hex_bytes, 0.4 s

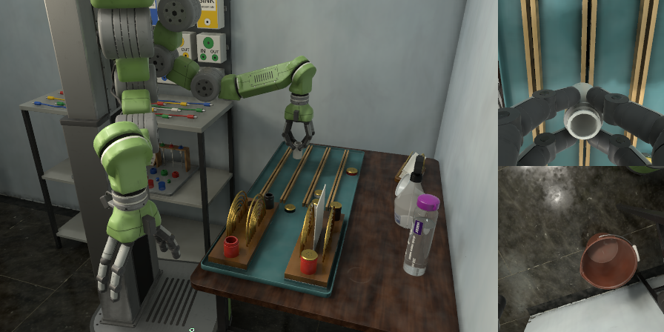R -210 544 644, 0 100 0, 61 0 79, 126, tips 18 -74 147, 18 74 147, -18 74 147, -18 -74 147. L 162 590 1332, 0 100 1, 94 0 -33, 4, tips 19 11 146, 18 -9 146, -18 -10 146, -18 13 146. Base. Camera 698, 0 45 89, 100 1 0

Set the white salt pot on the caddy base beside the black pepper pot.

80080080080080080000080080080080080080080080080080080080036F6F87E2800800800FFF800800800800800800800800800800800800800800800
